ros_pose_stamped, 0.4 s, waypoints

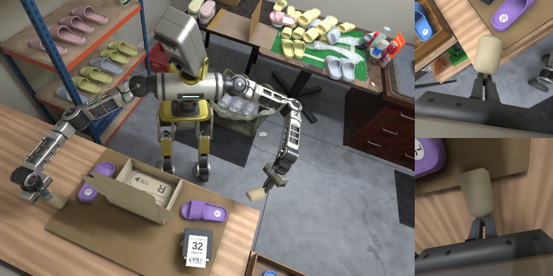R 401 -647 848, -5 -7 -100, 89 -46 -1, 7. L 490 320 923, 36 -32 -88, -92 -28 -27, 7. Base. Camera 846 -110 1912, -54 17 -82, 13 98 11
right_pose: {position: {x: 0.4013, y: -0.6467, z: 0.8481}, orientation: {x: 0.853, y: 0.520, z: -0.039, w: 0.020}}
right_gripper: {position: 0.0069}
left_pose: {position: {x: 0.4901, y: 0.3204, z: 0.9229}, orientation: {x: 0.760, y: -0.601, z: 0.248, w: 0.017}}
left_gripper: {position: 0.0068}
base: {forward: 0.0000, left: 0.0000, turn_left: 0.000}

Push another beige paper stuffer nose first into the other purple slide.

right_pose: {position: {x: 0.3995, y: -0.6475, z: 0.8481}, orientation: {x: 0.853, y: 0.521, z: -0.038, w: 0.019}}
right_gripper: {position: 0.0000}
left_pose: {position: {x: 0.4904, y: 0.3190, z: 0.9229}, orientation: {x: 0.760, y: -0.600, z: 0.248, w: 0.016}}
left_gripper: {position: 0.0000}
base: {forward: -0.0067, left: 0.0002, turn_left: -0.211}
